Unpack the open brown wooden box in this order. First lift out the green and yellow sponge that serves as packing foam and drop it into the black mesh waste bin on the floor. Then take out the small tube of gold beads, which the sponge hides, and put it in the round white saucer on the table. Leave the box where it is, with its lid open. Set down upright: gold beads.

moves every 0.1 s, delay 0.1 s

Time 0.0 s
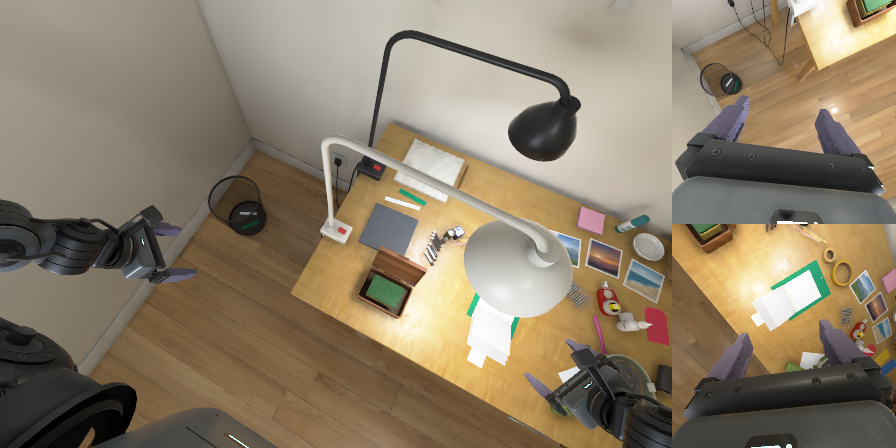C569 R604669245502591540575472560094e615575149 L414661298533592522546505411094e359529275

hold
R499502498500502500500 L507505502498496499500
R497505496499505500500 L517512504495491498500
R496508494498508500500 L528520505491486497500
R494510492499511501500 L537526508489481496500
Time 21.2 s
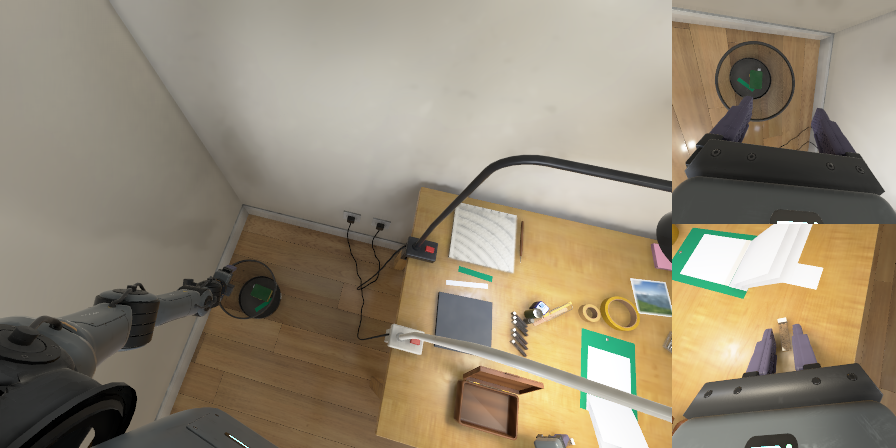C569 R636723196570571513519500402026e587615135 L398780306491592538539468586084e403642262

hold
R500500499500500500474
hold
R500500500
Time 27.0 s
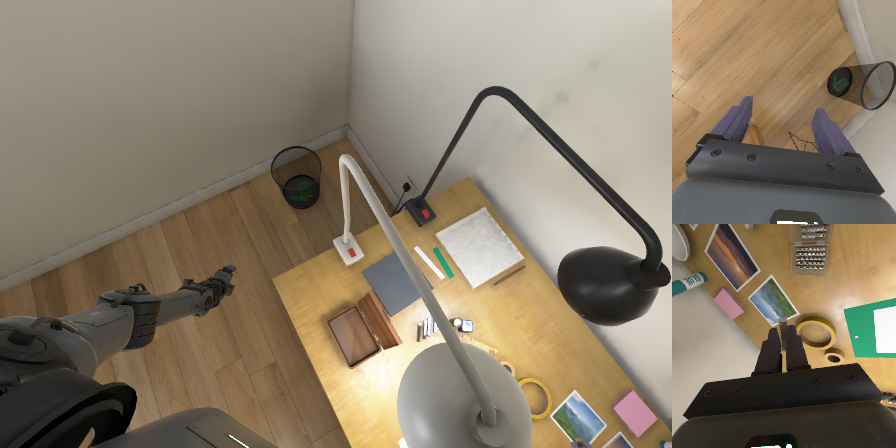C569 R629699200540588525411544488012e564613118 L398780306491592538539468586084e403642262

B493473523
B495479518
B496486512
B498493506
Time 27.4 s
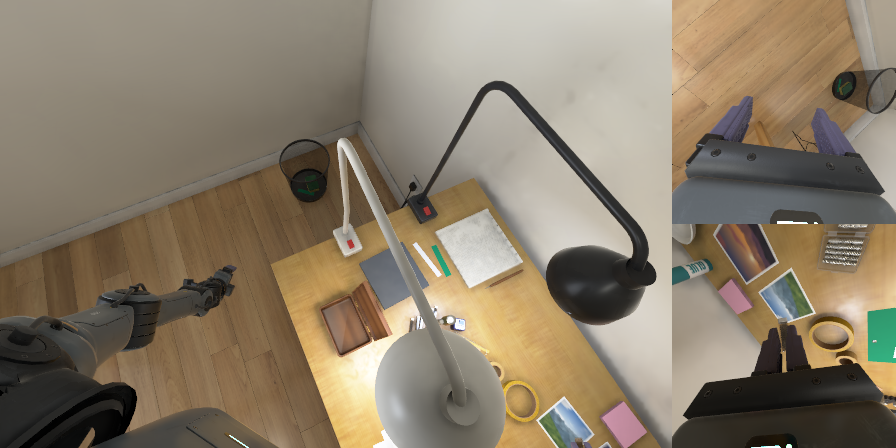C569 R629699200540588525411544489012e564613118 L398780306491592538539468586084e403642262

hold
hold
hold
hold
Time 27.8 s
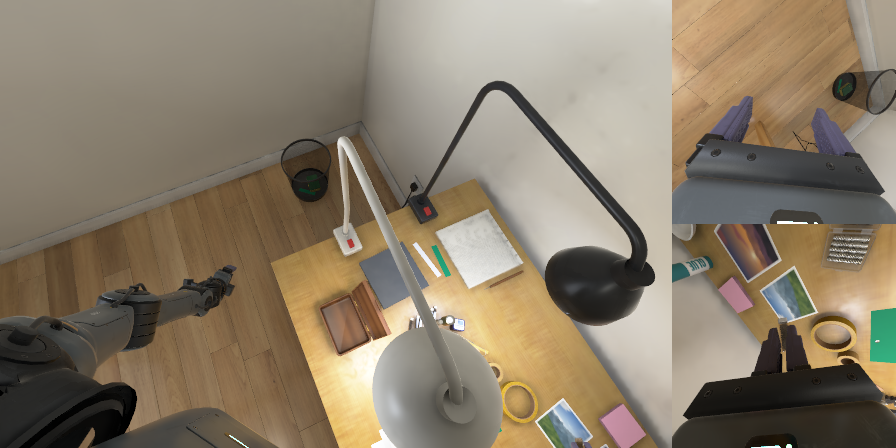C569 R629699200540588525411544489012e564613118 L398780307491592538539468586084e404642262

hold
hold
R499500511503506500500
R498500524507513501500
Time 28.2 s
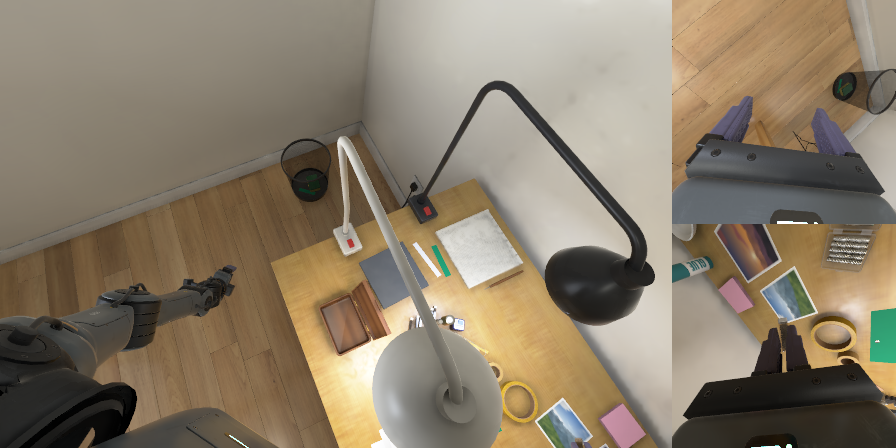C569 R629699202541588525410544493012e563614119 L398780306491592538539468586084e403642262

R497500536511518501500
R497500541513521501500
R495501543514522501500
R494502543515522501500
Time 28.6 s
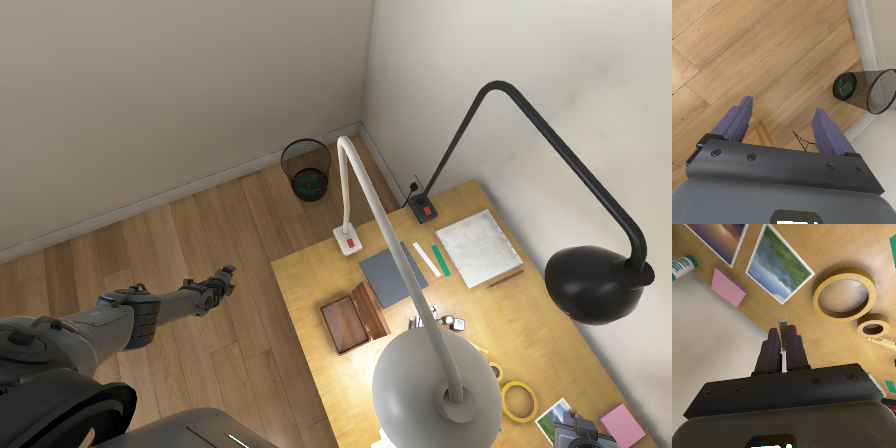C569 R627699219547584528413540527012e558627129 L398780306491592538539468586084e403642262

R493504542515522501500
R491507541516521501500
R489510540516521502500
R487512538517521502500
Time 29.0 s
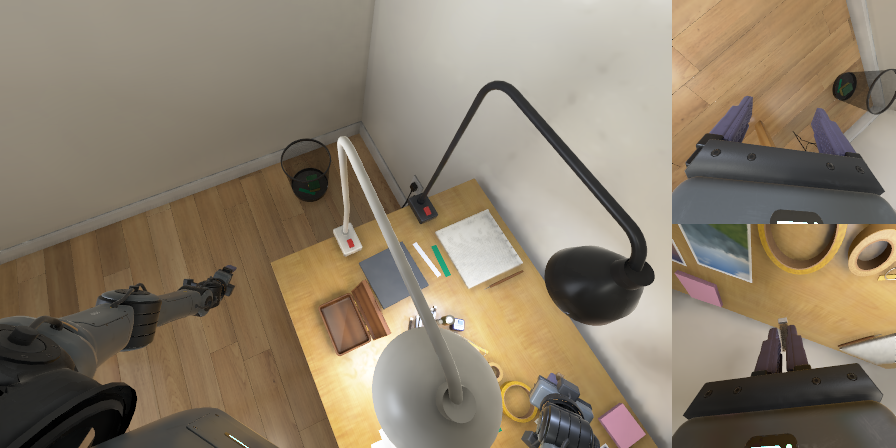C569 R623702237554578530427527562012e551638143 L398780306491592538539468586084e403642262

R486514538517520502500
R485517535517519502500
R487521530515517501500
R490525524512513501500
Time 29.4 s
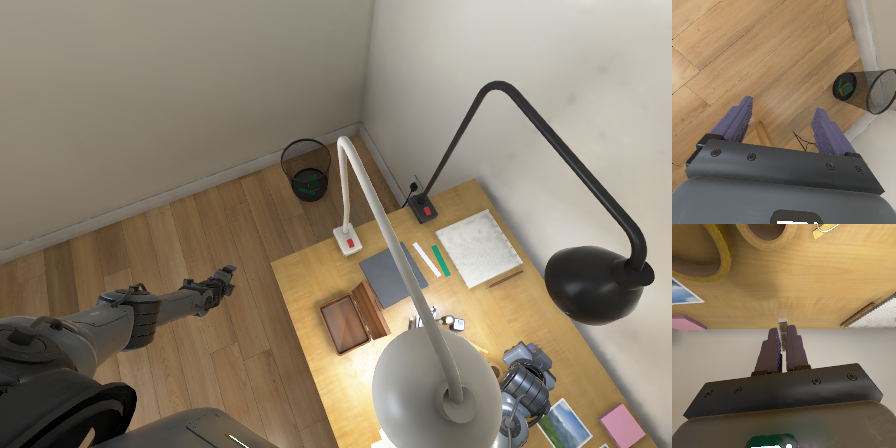C569 R617710252561572533448506585012e542646160 L398780306491592538539468586084e403642262

R495523514507507501500
R499520503
R501514499
R500508499
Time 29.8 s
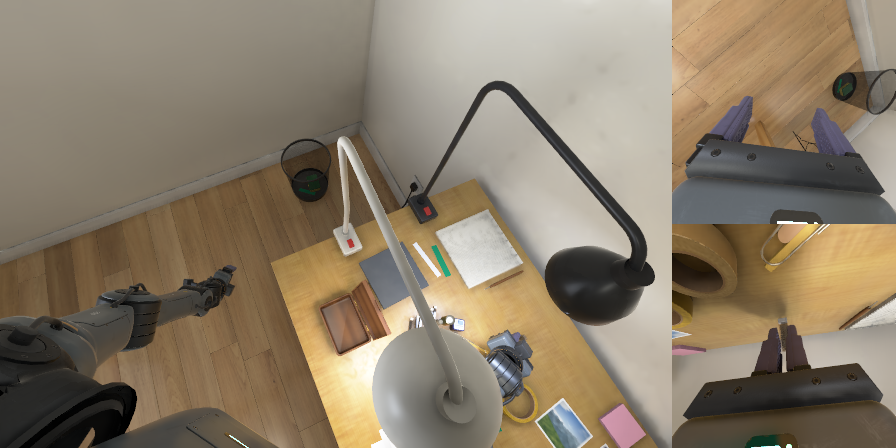C569 R616719256563571533453500588012e540647166 L398780306491592538539468586084e403642262

R499504500
hold
hold
hold
hold
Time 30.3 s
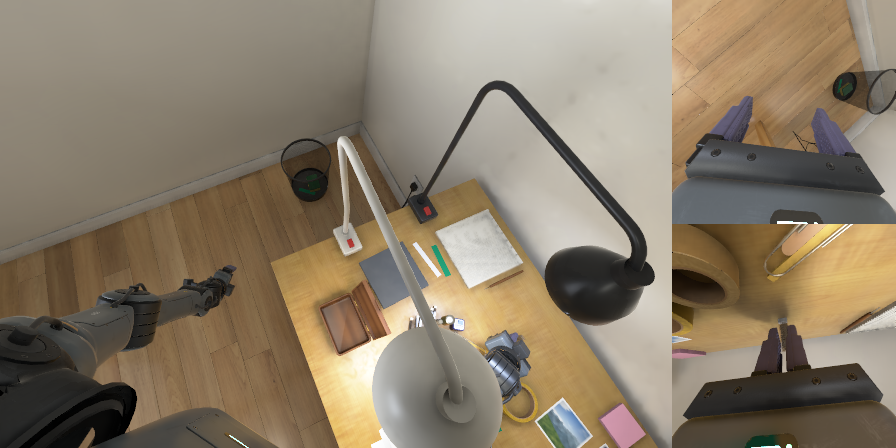C569 R616720256562571533453500588012e540647166 L398780306491592538539468586084e404642262

R500501500500500500522
hold
hold
hold
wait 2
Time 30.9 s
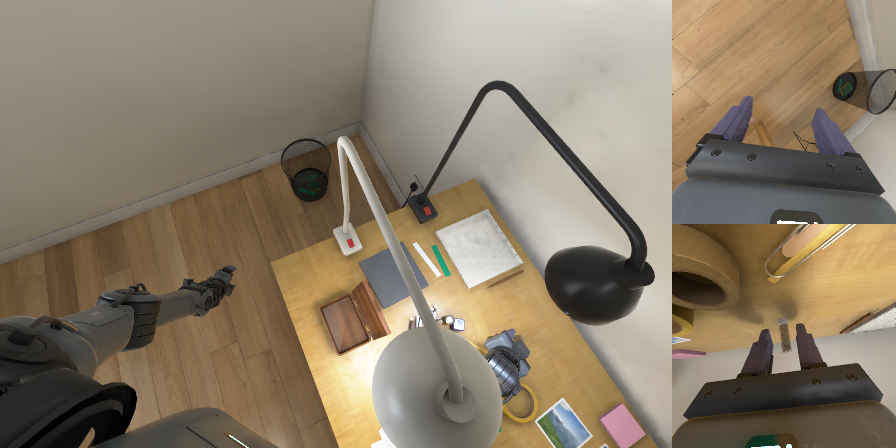C569 R616720256562571533453500588034e540647166 L398780306491592538539468586084e404642262

R500499499
R496492497
R491484495
R487478492498496501500
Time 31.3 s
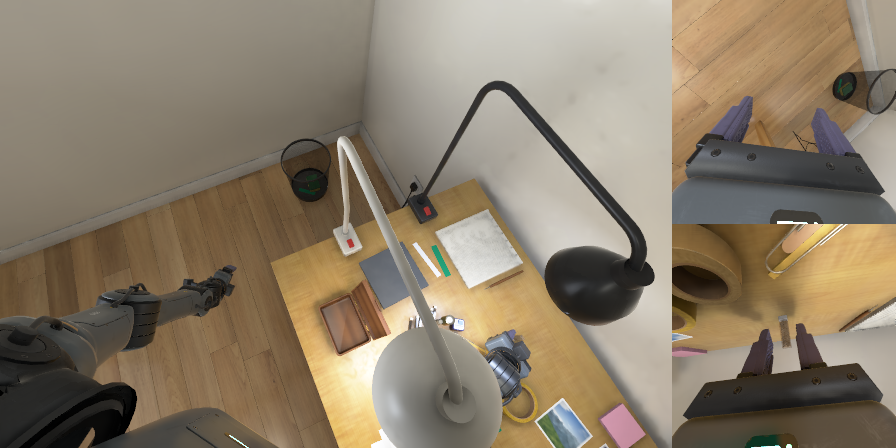C569 R614716255562571533453500588034e539647164 L398780306491592538539468586084e403642262

R487476492496491503500
R495483493494483505500
R504491496492476507500
R509497497492472507500
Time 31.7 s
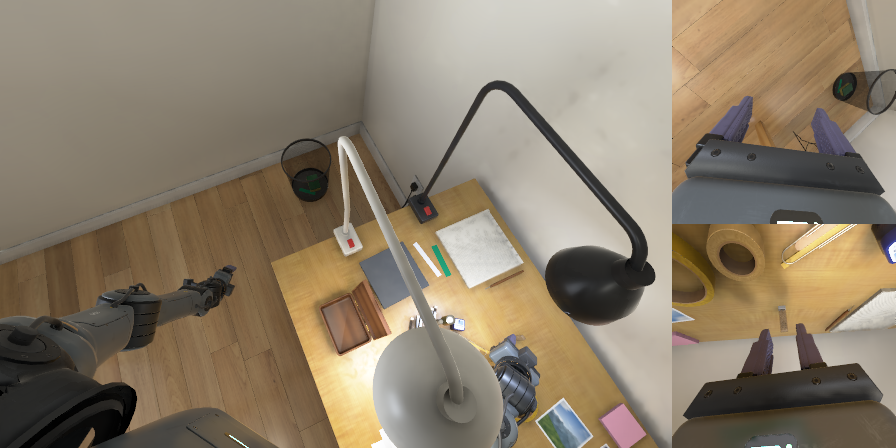C569 R611709252548578540433504574034e543643153 L398780306491592538539468586084e404642262

R509500497494470507497
R508502497497469507500e535494498
R508501497499469506500
R509500497501469505500
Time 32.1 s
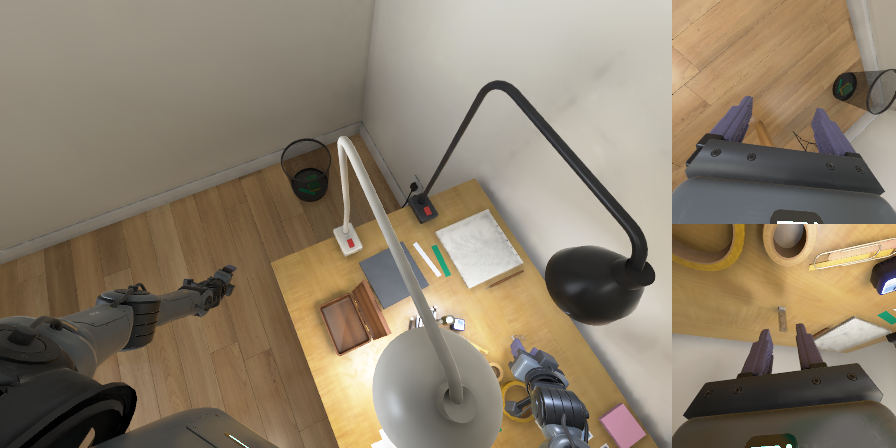C569 R615709251521584551407501537031e557640151 L398780306491592538539468586084e403642262

R509500497503469504500
R509500497505469504500
R509499497507470503500
R508499498510471502500
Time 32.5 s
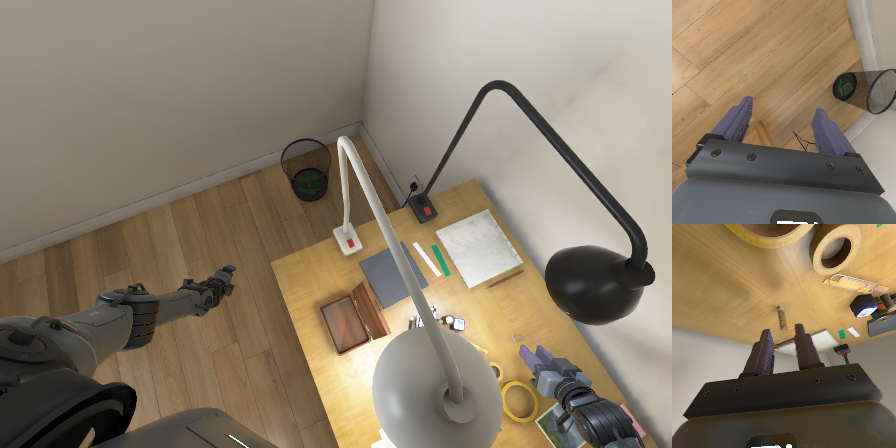C569 R619709250491580560400496492031e576634155 L398780306491592538539468586084e403642262

R507501499512472502497
R505507502512476501500
R503512506511481500500
R499515507507489500500
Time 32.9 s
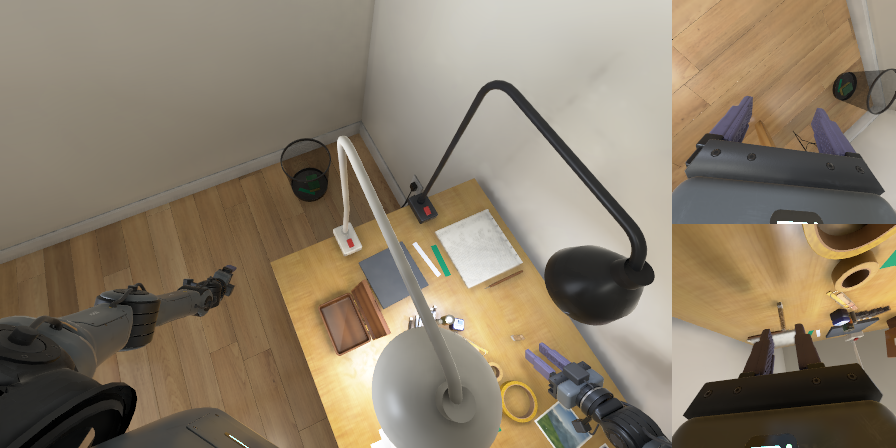C569 R621711250467568565410499456031e591628169 L398780306491592538539468586084e403642262

R498514506
R497510503
R498505502
hold
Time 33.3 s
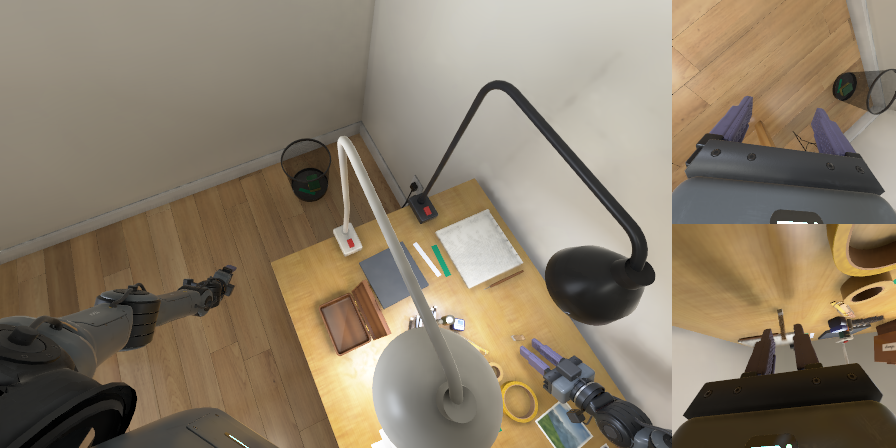C569 R620715252465567566412500453028e593628175 L398780306491592538539468586084e403642262

hold
hold
R499505505500500500496
R498509509500500500494
R497509510
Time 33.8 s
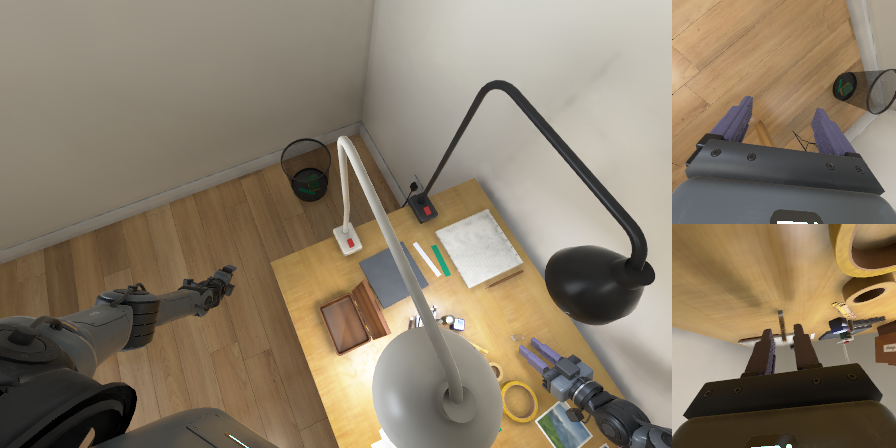C569 R620717254465567566412500453028e593628178 L398780306491592538539468586084e403642262

R497507507
R498504503
hold
hold
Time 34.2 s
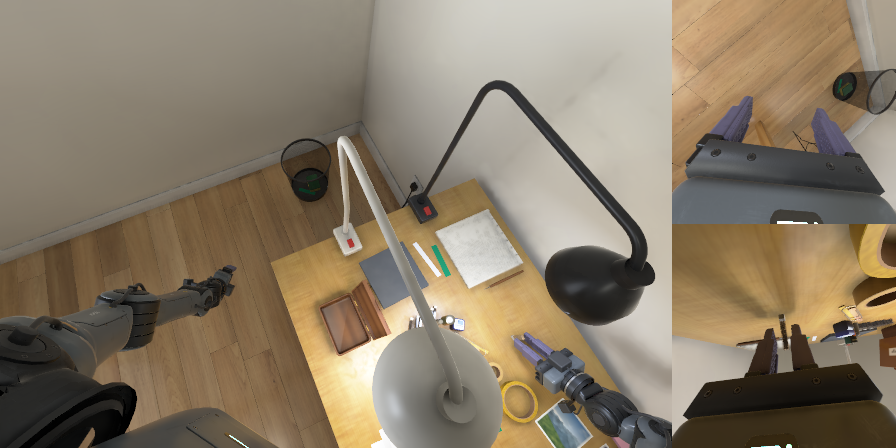C569 R619719256465567566412500453022e593628181 L398780306491592538539468586084e403642262

R500500500500500500478
hold
hold
hold
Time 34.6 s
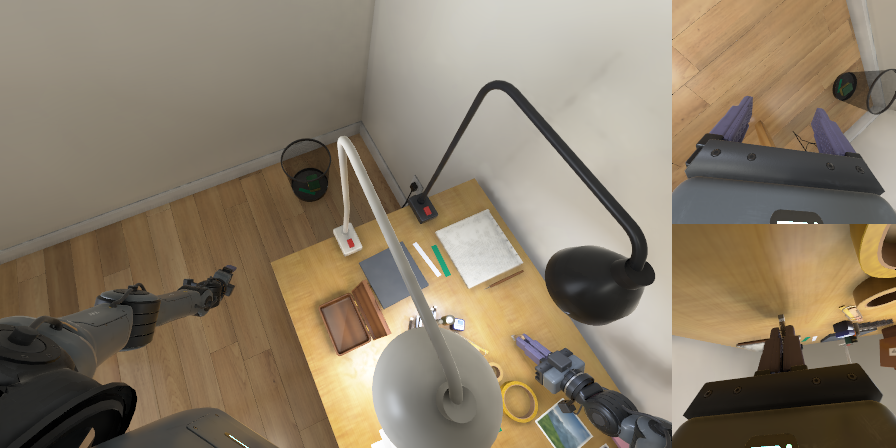C569 R619719256465567566412500453007e593628181 L398780306491592538539468586084e403642262

hold
hold
R500489500
R501478497500499499500
R507472486498498493500
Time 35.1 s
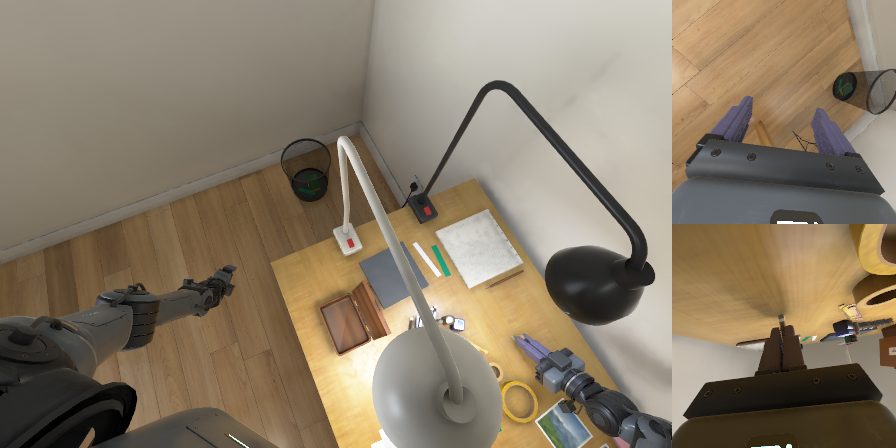C569 R619716256465567566412500453007e592628175 L398780307491592538539468586084e403642262

R513473474497496487500
R519480462495494481500e494490452
R522488455494492477500
R524492452493491476500
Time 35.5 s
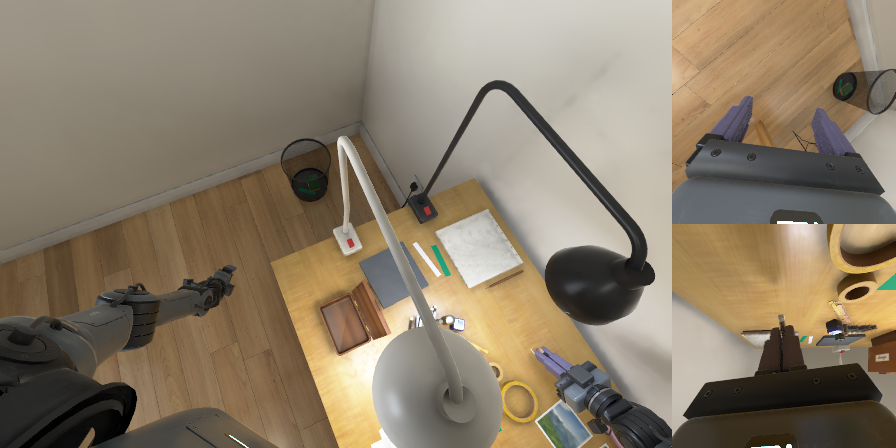C569 R625706243477578559417517446007e590624154 L398780306491592538539468586084e404642262

R524493452492491477500
R524492453491491477500
R524493453490490477500
R525494452489490478500e495477469
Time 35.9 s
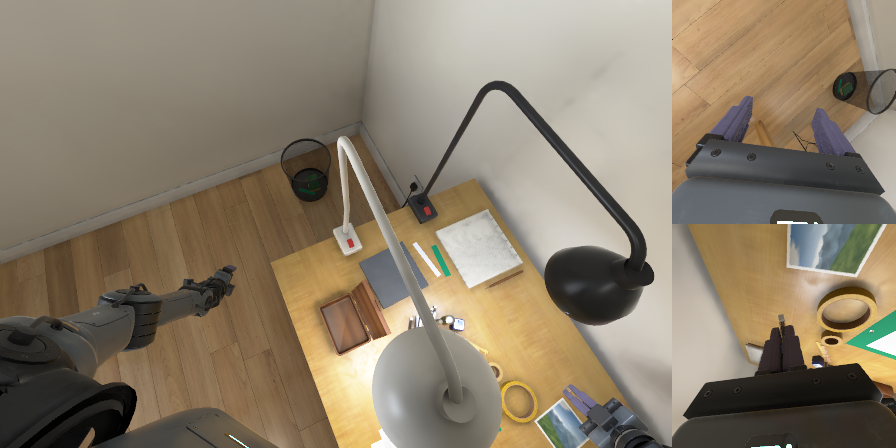C569 R636703222500588547436536432007e589614137 L398780306491592538539468586084e404642262

R526494452488490478500
R527495453487490478500
R528497454486490479500
R530499455486490480500
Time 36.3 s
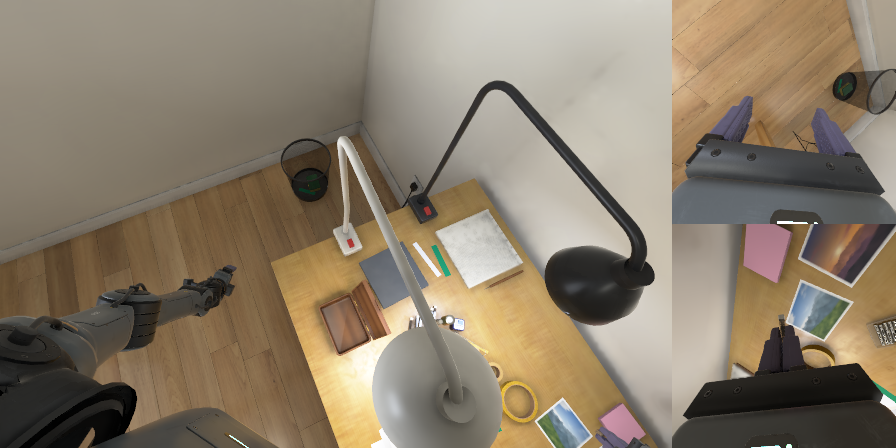C569 R648701201524592532461539417007e587604126 L398780306491592538539468586084e404642262

R530501456485490481500
R532503457484490481500
R534506458483490481500
R536509459482491482500
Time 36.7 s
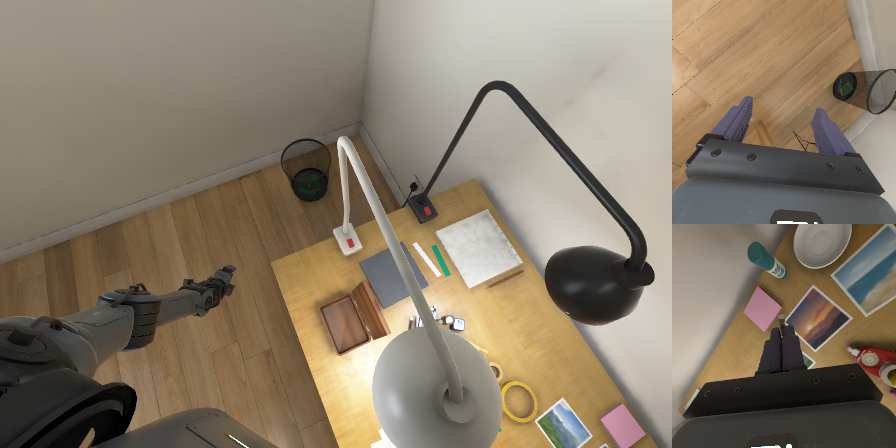C569 R662701182546587516485526405007e588597123 L398780306491592538539468586084e404642262

R535509461482492483500
R529508469485493486500
R520506477489495490500
R511503488494497494500
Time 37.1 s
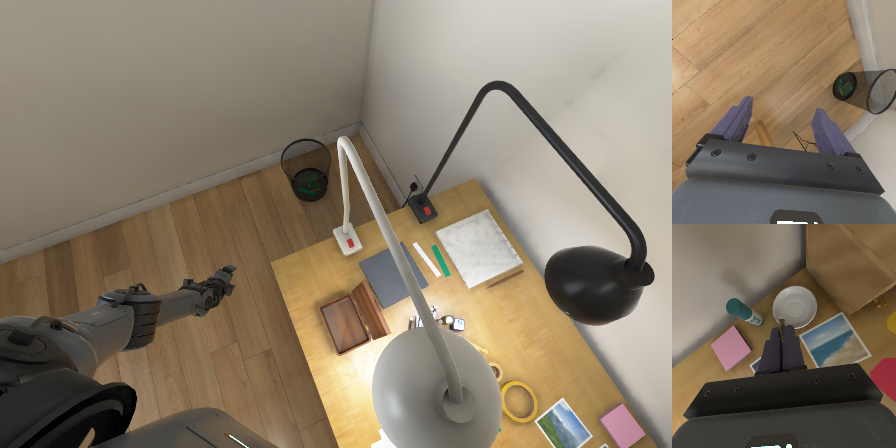C569 R676705167564577503500504400007e592598126 L398780306491592538539468586084e404642262

R505501495
hold
R500501500
hold
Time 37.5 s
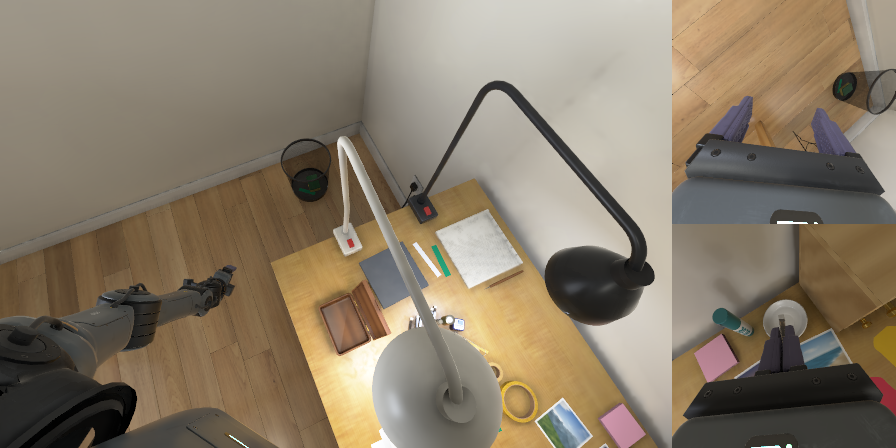C569 R678705165567574502502500400007e592598127 L398780306491592538539468586084e404642262

hold
hold
hold
R508510500
R517521500
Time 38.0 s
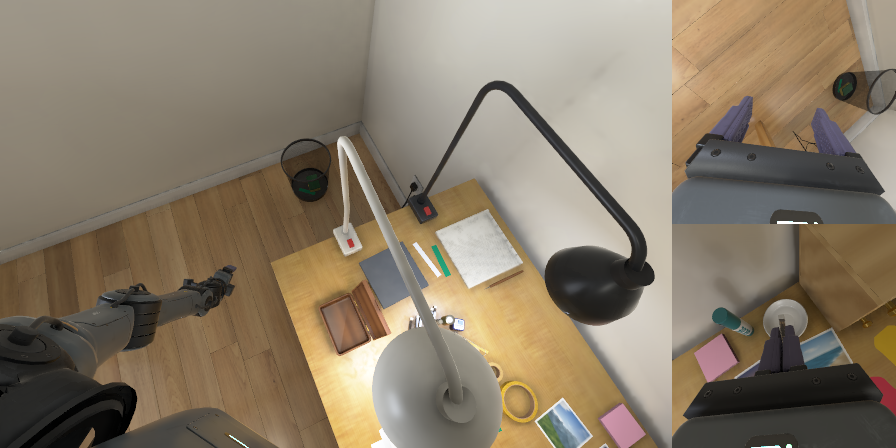C569 R679707165567575502502500400007e592600128 L398780306491592538539468586084e404642262

R520526502
R519527502
R512523501499500500500
R505516501
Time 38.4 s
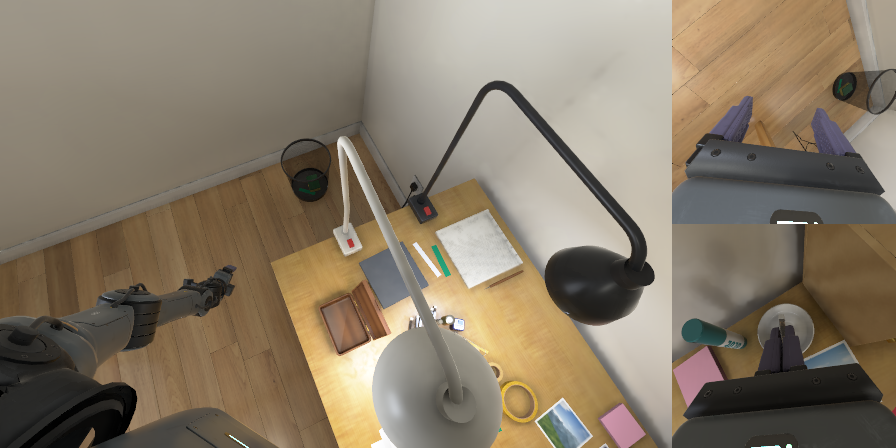C569 R687718165567574502502500400007e592612139 L398780307491592538539468586084e404642262

R502512500
R501509499
R500505500
hold
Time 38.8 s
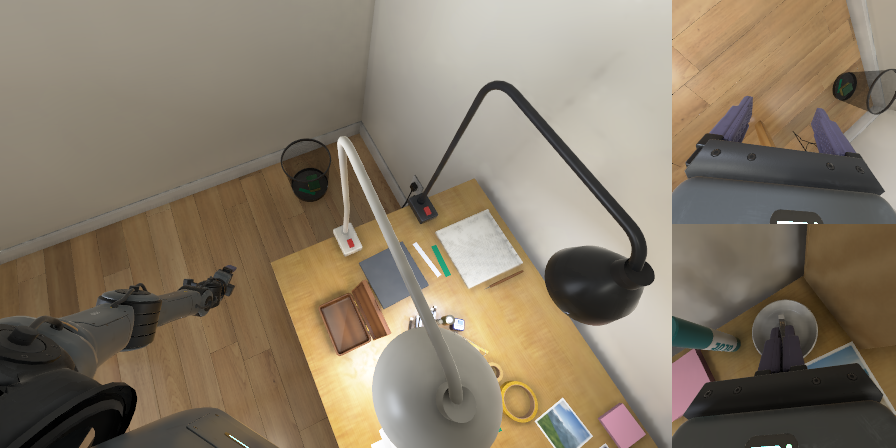C569 R687722166567574501502500400007e592616143 L398780306491592538539468586084e404642262

hold
hold
R500500499500500500517
hold
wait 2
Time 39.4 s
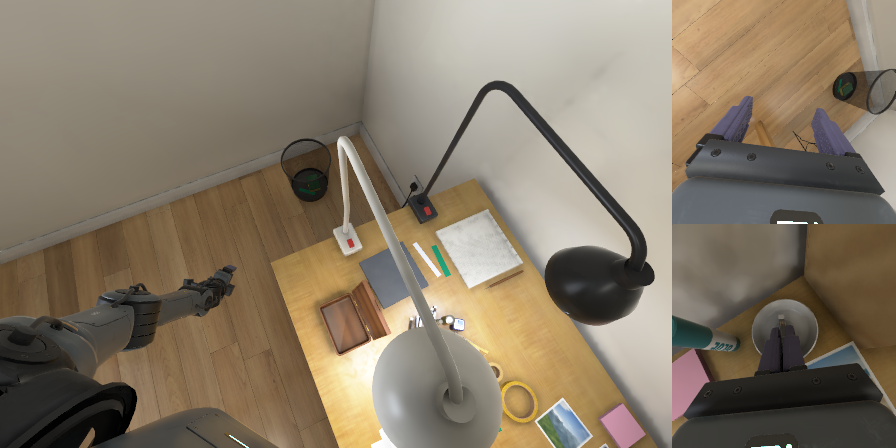C569 R687722165567574501502500400020e592616143 L398780306491592538539468586084e404642262

R500499500
R499491500
R497482500
R493474500500500501500
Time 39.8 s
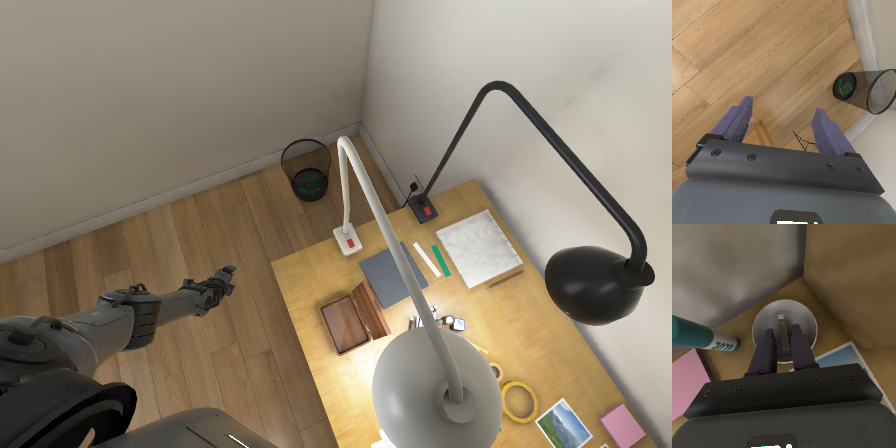C569 R687720165567574501502500400024e592612139 L398780307491592538539468586084e404642262

R488469502500500503507e502469473
R478466505500500506500
R468465508500500510513
R462466511500500512500e500461478
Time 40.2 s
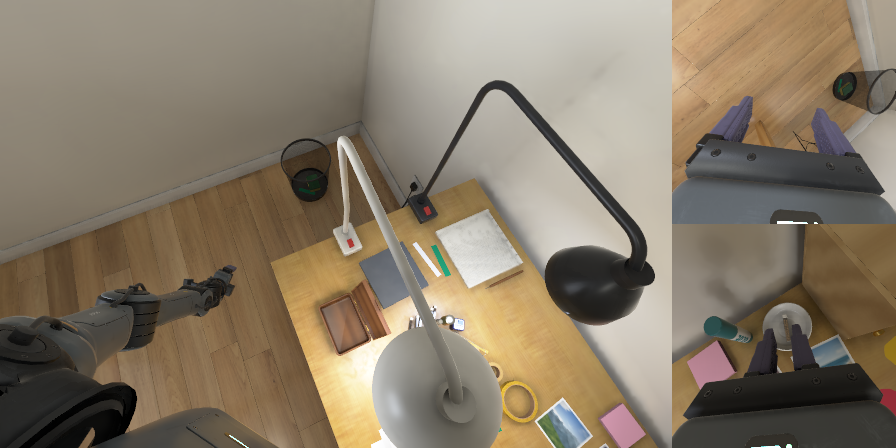C569 R679706167562579501502500400032e594595128 L398780306491592538539468586084e403642262

R462468511500500513503e487481478
R467473508500500511500e477501480
R475478505500500508500e476511485
R486488502500500505500e486510493
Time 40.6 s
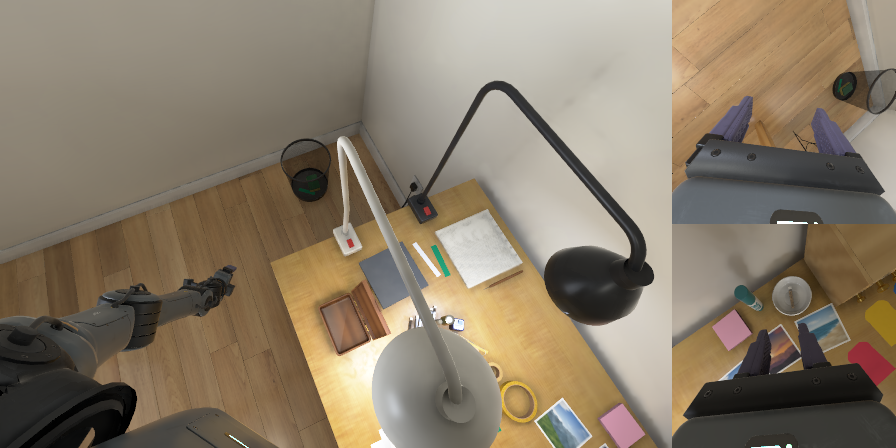C569 R664693171548588501502500400040e587592119 L398780306491592538539468586084e404642262

hold
R500500500
R500500500
hold
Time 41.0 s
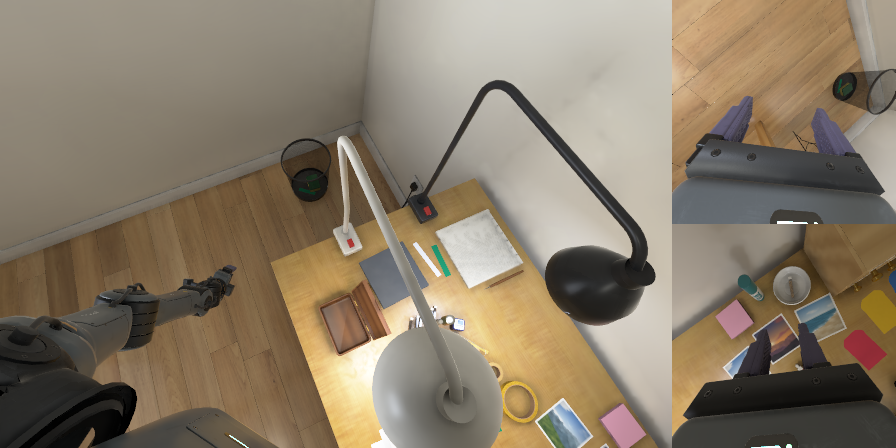C569 R662690171545589501502500400040e585593119 L398780306491592538539468586084e403642262

hold
hold
hold
hold
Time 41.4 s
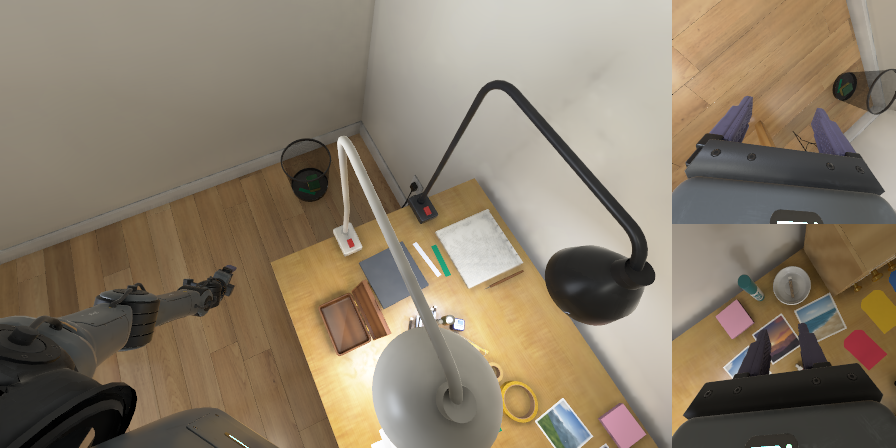C569 R662691171545589501502500400040e585593119 L398780306491592538539468586084e403642262

hold
hold
hold
hold
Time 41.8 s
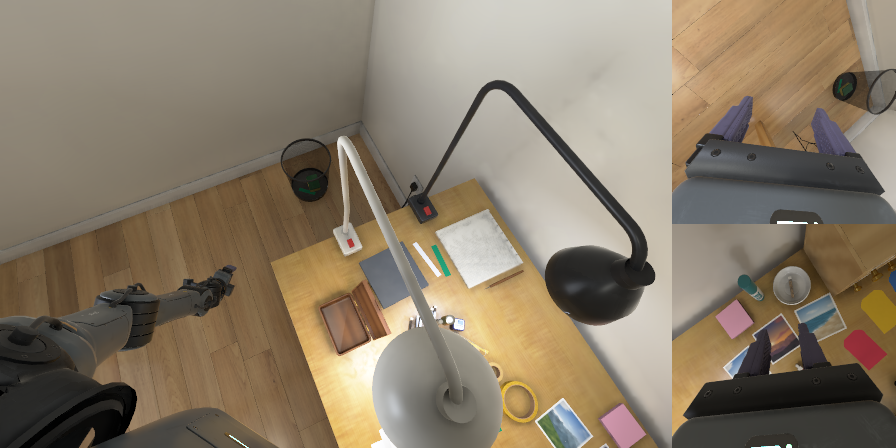C569 R662691171545589501502500400040e585593119 L398780306491592538539468586084e403642262

done
